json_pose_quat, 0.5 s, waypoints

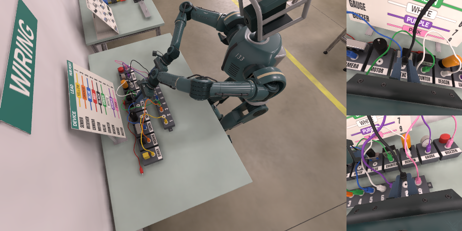R 575 -130 910, 77 17 -62, 21 -98 0, 15. L 668 40 912, 71 14 -69, 20 -98 1, 15. Base. Camera 498 634 1740, -3 -47 -88, -99 14 -5
{"right": {"position": [0.575, -0.130, 0.910], "rotation": [0.047, -0.895, -0.093, -0.433], "gripper": 0.015}, "left": {"position": [0.668, 0.040, 0.912], "rotation": [0.036, -0.914, -0.094, -0.392], "gripper": 0.015}, "base": [0.000, 0.000, 0.000]}

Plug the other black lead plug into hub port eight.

{"right": {"position": [0.577, -0.129, 0.906], "rotation": [0.048, -0.895, -0.093, -0.434], "gripper": 0.000}, "left": {"position": [0.672, 0.042, 0.908], "rotation": [0.036, -0.914, -0.093, -0.394], "gripper": 0.000}}
